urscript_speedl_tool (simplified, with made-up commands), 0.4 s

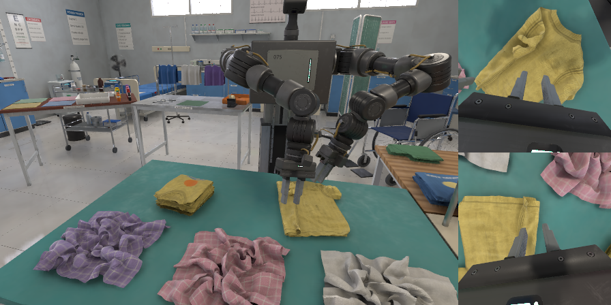R 183 416 657, -12 96 -26, -95 -19 -24, 31. L 311 421 801, -41 91 0, 78 36 52, 30. Base. Camera 1277, 0 37 93, 100 0 0

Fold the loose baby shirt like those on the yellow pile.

right: speedl(in_tool([-0.057, 0.009, -0.025, 0.08, -0.08, -0.26]), a=5)
right: rq_move(182)
left: speedl(in_tool([-0.060, -0.003, -0.022, -0.07, -0.14, -0.62]), a=5)
left: rq_move(185)
set_base([0.000, 0.000, 0.000])
